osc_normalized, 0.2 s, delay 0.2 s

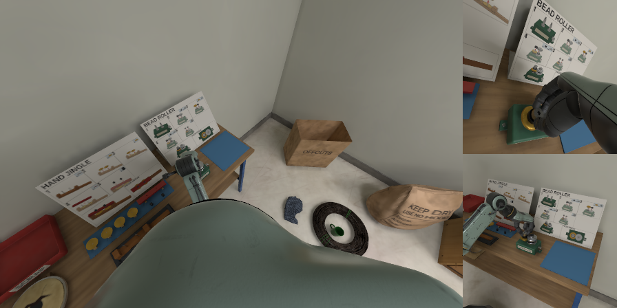R 544 114 106, 0 1 -100, 100 5 0, 15, tips 13 39 148, 32 72 149, 9 74 150, -13 52 68. Camera 100 -15 842, 55 -12 -82, -21 -98 0

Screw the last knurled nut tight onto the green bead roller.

[0.002, 0.000, -0.002, 0.000, -0.001, -0.068, 1.00, 0.009, 0.002, -0.001, 0.000, 0.000, 0.000, 0.000, 0.000, 0.000, 0.000, 0.000, 0.000]
